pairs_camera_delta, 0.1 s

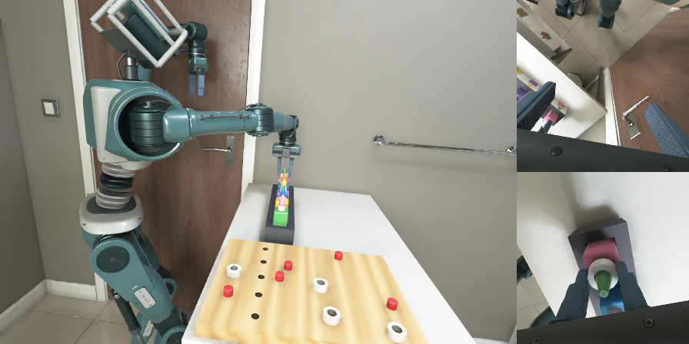R 107 5 1202, -7 95 30, 99 10 -10, 32. L -236 -305 1105, -7 95 29, -45 -29 84, 110. Base. Camera 479, 7 -95 -29

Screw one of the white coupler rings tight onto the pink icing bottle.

R: position x=+0 y=+0 z=+0 rotation rx=-2.0 ry=+27.3 rz=+8.5 grip=-7 | L: position x=+0 y=+0 z=+0 | base forward=+0 left=+0 turn_left=+0.0
